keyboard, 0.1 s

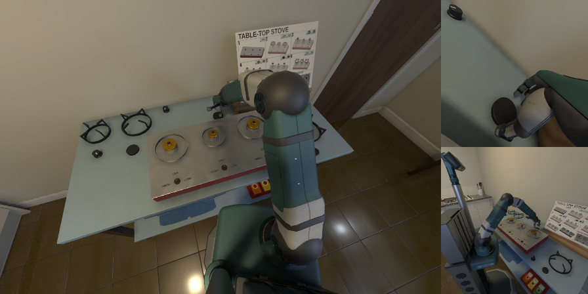R -14 626 629, 0 100 1, -30 -1 96, 45, tips 15 6 124, 15 88 125, 6 44 74. Base. Camera 658, 0 84 54, 100 0 0

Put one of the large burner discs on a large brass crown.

> f5
